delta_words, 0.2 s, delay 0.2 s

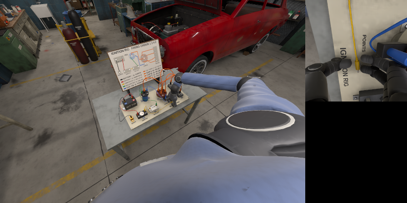R 195 884 666, 1 99 13, -46 -11 88, 21, tips 0 -23 157, 15 20 160, -15 22 160. Base. Camera 1723, 0 79 61, 100 0 0

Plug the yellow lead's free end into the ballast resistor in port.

R left 1 down 8 away 2 tipright 1 open 3t500499502i500504500m500500500
